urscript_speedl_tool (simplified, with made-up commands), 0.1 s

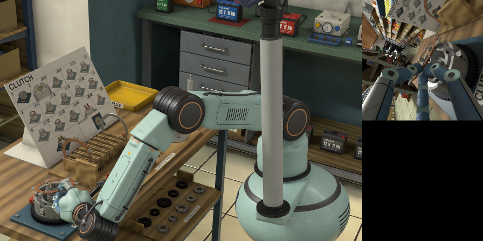R -299 941 1383, -50 17 85, 10 99 -14, 1, tips 0 -10 147, 6 5 146, -6 5 146. Base. Camera 1049, 1 46 89, 100 -3 0

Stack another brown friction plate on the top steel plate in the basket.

speedl(in_tool([0.002, 0.042, 0.005, 0.00, 0.00, 0.00]), a=5)
rq_move(255)
set_thumb([0.000, 0.000, 0.000])
set_index([-0.001, -0.009, -0.009])
set_middle([0.000, 0.000, 0.000])
set_base([0.000, 0.000, 0.00])
